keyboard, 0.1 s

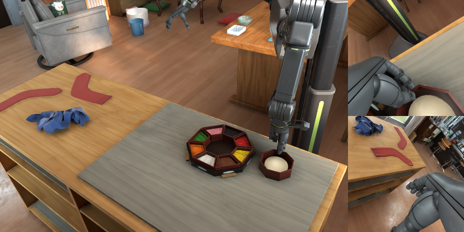R -26 546 1455, 0 100 0, -99 0 14, 81, tips 13 -10 103, 18 89 104, 3 90 105, -11 90 102, -24 88 86. L 311 777 802, -14 93 -33, -38 -36 -86, 0, tips 13 -32 105, 20 -45 105, 6 -45 104, -8 -34 51, -17 -33 46. Base. Camera 1681, -5 59 80, 100 9 0

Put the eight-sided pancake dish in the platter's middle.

L> r2
